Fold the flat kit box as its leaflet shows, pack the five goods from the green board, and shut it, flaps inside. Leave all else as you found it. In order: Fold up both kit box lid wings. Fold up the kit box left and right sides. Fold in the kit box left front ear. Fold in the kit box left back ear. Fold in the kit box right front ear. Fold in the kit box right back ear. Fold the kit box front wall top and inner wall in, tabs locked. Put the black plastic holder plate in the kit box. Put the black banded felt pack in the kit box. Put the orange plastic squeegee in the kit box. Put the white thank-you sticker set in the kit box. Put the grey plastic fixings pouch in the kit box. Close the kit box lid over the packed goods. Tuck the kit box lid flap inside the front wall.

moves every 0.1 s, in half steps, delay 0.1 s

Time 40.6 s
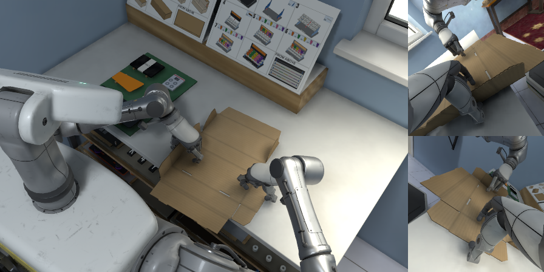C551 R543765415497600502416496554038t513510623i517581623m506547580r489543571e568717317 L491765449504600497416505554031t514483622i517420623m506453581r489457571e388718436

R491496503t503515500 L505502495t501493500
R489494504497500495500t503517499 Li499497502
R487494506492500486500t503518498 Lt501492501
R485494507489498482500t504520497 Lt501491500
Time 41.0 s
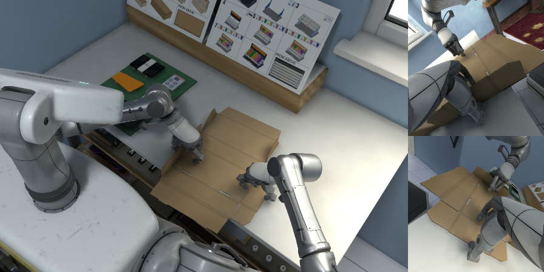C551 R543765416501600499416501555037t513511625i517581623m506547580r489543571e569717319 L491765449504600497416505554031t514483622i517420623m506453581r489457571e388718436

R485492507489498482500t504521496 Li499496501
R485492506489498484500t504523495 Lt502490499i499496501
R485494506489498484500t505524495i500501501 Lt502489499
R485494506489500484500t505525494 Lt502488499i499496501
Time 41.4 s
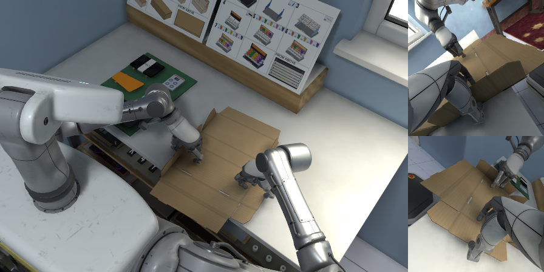C551 R543764416514599491417517553036t513512624i517581623m506547580r489543571e569715325 L491765449504600497416505554031t514484622i517419624m506453581r489456571e388718436

R485494506489500482500t505525493
R485490506497498493500 Lt502487499
R485482504508498512500 L503504494t502486499
R485474504518498527500t504523495 L503504494
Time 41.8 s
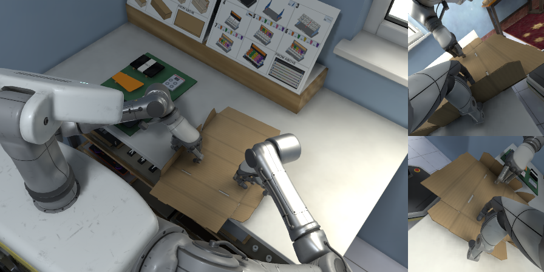C551 R543762416522597486419526553035t513513623i517582624m506547580r489543571e570714327 L491765449504600497416505554032t514483623i516418623m506453581r489456571e388718436

R485472504521498534500t504522495 L503504494t502485498
R485474506522498536500t504521495i500500499 L501504496t503484498
R483474507522500536500
R480478509521500534500t504519497 L501504496t503484498
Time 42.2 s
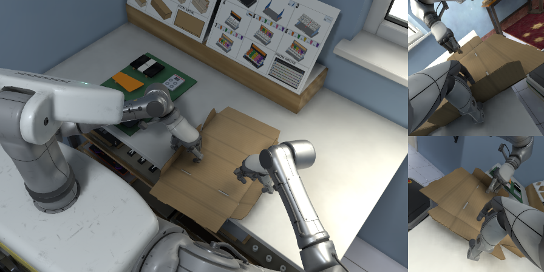C551 R541756417500600500416500554033t514515622i517582623m506547580r489543571e570715319 L490765449504600498416505554031t514482623i516417624m506453581r489456571e388717436

R480482509521498534500 L501504496
R478490508519498532500t503515499 L501504496t503484498i500500501
R474496510516500527500t502511500 L501504496r501501500
R465506514511500520500t501503501 L498504498t503485497i500502500
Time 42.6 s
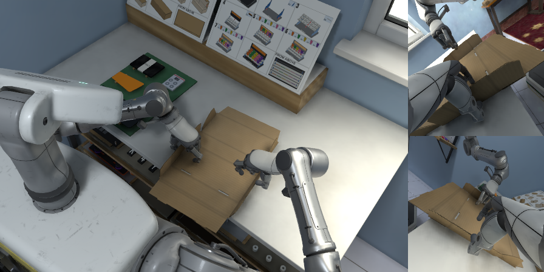C551 R537751420480597513418476552018t517530618i517582623m506547580r489543571e568718316 L490765450505600497416505554030t515480623i516415624m506453581r489456571e387717436

R458514521t500498502 L498504498i500503500
R451524524t499494503 L498504498i500505500
R451530526t498491503 Lt502489497
R464524520t498490503 L498502498i501506500r499500501
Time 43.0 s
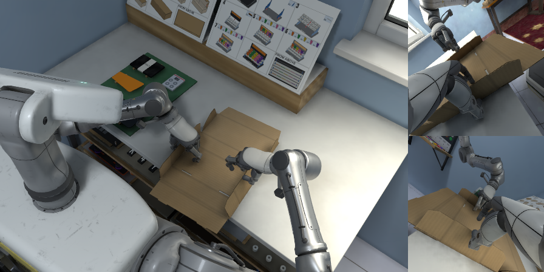C551 R529754425474595516420469551018t517530619i517582623m506547580r489543571e563722320 L489765450505600497416506554026t515476622i516415624m506453581r490457571e387717436

Rt499492503 Lt502492498i501507500
Lt501493498
Rt499495504 Lt501494498i500505500
Lt501495498
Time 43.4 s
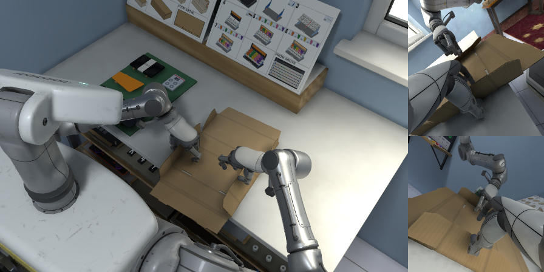C551 R526756426474595516420469551024t516524620i517582623m506547580r489543571e562722321 L489765450505600497416506554024t515476622i516418623m506453581r489457572e387717436

Rt499494504
Rt499494504 Lt501496499i500504500
Rt499494504 Lt500497499
Rt499494504
R509502493t499493504 L498498500498500498500t500498499
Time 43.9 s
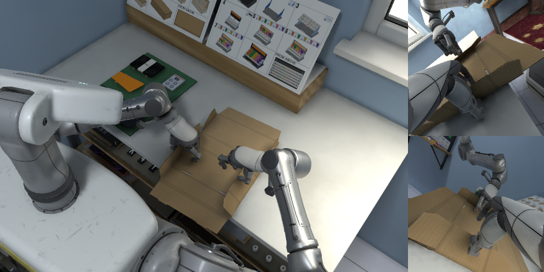C551 R526755426474595516420469551026t515522621i517582623m506547580r489543571e562722322 L489765450505600497416506554024t515476622i517420623m506453581r489457572e387717436

R530490481 L494492501497500493500t500499500r500500499
R539482474 L487480506491500484500i500501500
R535476474 L480464509484500475500t500501500i500498500
R528472476500500498500t500501500 L480442509484500475500t500503501i500497500
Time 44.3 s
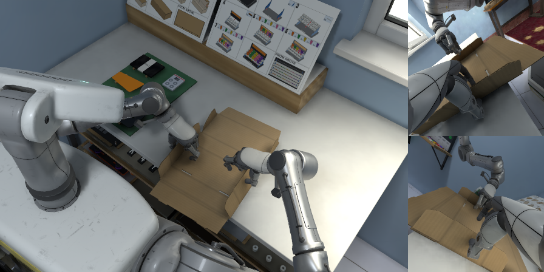C551 R532753423474595517420469551033t514515625i517582623m506547580r489543571e566720317 L488763451512599492417515553022t515476621i517422623m506453581r489457571e382717435

R528462480497500495500t500501499i499501501 L489418504491500484500t500501501i500499500
R523464486495504493500t501502498 L494414501495494493500t499504501i499497500
R515472493493510495500i500502501 L494434499495484495500t500501500i499500500
R504484501492518497500t500499502i500503503e496504499 L489462496495474495500t499504501i499497501e471510479
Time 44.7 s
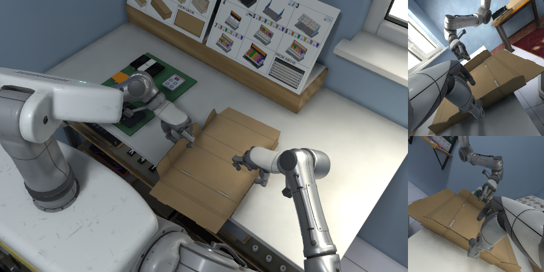C551 R537747420477596515420473554031t514517624i516583624m506547580r489543571e570716315 L486748452523596487417527550027t515479622i516419623m506453581r489457571e376714436

R494492509492524497500t500498502i500502501 L485480495493468493500t499504502i500497502e464524461
R490500512492528497500t499497503i500503503 L483490495493464491500
R490502512494528499500 L483494495493462491500t499504503i500497502
R490502512494528499500t499497502i500503503 L485494493493460491500t499503503i500496503
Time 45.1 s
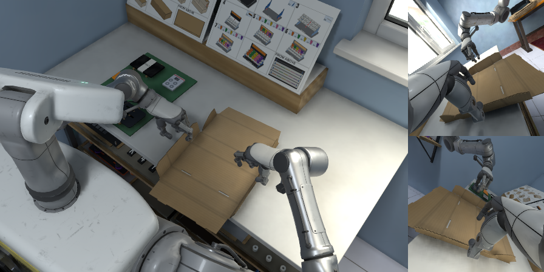C551 R537746422482597513430478568036t513515626i516587627m506547580r489543571e567719315 L483743451531594489410533528033t514483624i516416625m506453581r489457571e368719427

R490500512494528497500t499495504i500504504 L485496493493462491500t499504504i500495505
R490500512494528497500t500499502i500502503 L485496495493462491500t499503502i500498503
R490500512494528499500t499497503i500502503 L485494495493462493500t499504504i500498503
R492502513492528499500t500499501 L485494493493462493500t500502501
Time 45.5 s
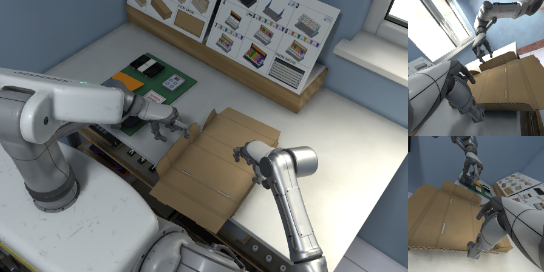C551 R535746425485598512445482581041t513512630i516591631m506547580r489543571e563723315 L481742451539592493408539501039t513487629i516411630m506453581r489457571e363726414

R492500511492528497500t499497503i500503503 L485494493495462491500t499503503i500497503e507546414
R490500512494528497500i500502502 L485494493495462491500t500502501e516548407
R490500512494528497500t499497502i500503502 L485494491493462491500t499502502i500497502e524546407
R492502513492528497500t499497501 L485494491493462493500t499501502i500498502e532544408
